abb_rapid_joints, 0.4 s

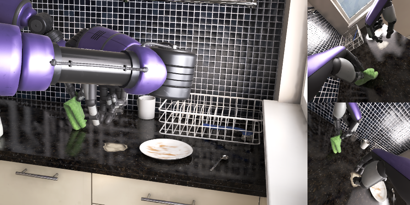R joints 84 5 -90 103 -132 76 -111, 627 205 112, 0 0 -100, 84 54 0, 24, tips 26 56 217, 41 107 219, 11 107 219, -17 70 116, -38 69 104. L joints -34 107 22 121 87 -32 11, 646 479 137, 1 -1 -100, -84 54 -1, 0, tips 25 -66 218, 42 -91 219, 11 -93 220, -18 -75 98, -39 -73 89. Torso joints 506. Camera -12 -1170 614, 52 81 -27, 85 -53 4
T_ROB_R: MoveAbsJ [84.3,4.8,-90.4,102.8,-132.4,76.1,-110.9], vmax, fine, tool0;
T_ROB_R: g_MoveTo 24.4;
T_ROB_R: Set_thumb [26.4,56.4,217.4];
T_ROB_R: Set_index [41.1,107.0,218.9];
T_ROB_R: Set_middle [11.0,106.8,219.1];
T_ROB_R: Set_ring [-17.1,70.2,115.9];
T_ROB_R: Set_little [-37.5,68.5,104.4];
T_ROB_L: MoveAbsJ [-33.8,107.2,21.8,121.2,86.8,-32.2,11.1], vmax, fine, tool0;
T_ROB_L: g_MoveTo 0.0;
T_ROB_L: Set_thumb [25.3,-65.8,218.2];
T_ROB_L: Set_index [41.5,-90.6,219.2];
T_ROB_L: Set_middle [10.5,-93.0,220.2];
T_ROB_L: Set_ring [-17.8,-75.3,97.9];
T_ROB_L: Set_little [-38.6,-73.1,89.1];
Set_torso [505.9];

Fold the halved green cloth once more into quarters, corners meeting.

T_ROB_R: MoveAbsJ [84.3,4.9,-90.4,102.8,-132.4,76.1,-110.8], vmax, fine, tool0;
T_ROB_R: g_MoveTo 25.0;
T_ROB_R: Set_thumb [26.6,56.4,217.3];
T_ROB_R: Set_index [41.1,107.6,219.0];
T_ROB_R: Set_middle [11.1,106.5,219.2];
T_ROB_R: Set_ring [-17.2,69.9,116.1];
T_ROB_R: Set_little [-36.7,67.8,104.2];
T_ROB_L: MoveAbsJ [-32.8,105.9,21.1,121.6,87.0,-33.6,9.9], vmax, fine, tool0;
T_ROB_L: Set_thumb [28.5,-90.9,210.0];
T_ROB_L: Set_index [38.8,-80.6,215.8];
T_ROB_L: Set_middle [9.7,-80.2,214.2];
T_ROB_L: Set_ring [-17.5,-75.8,97.3];
T_ROB_L: Set_little [-37.3,-72.3,89.6];
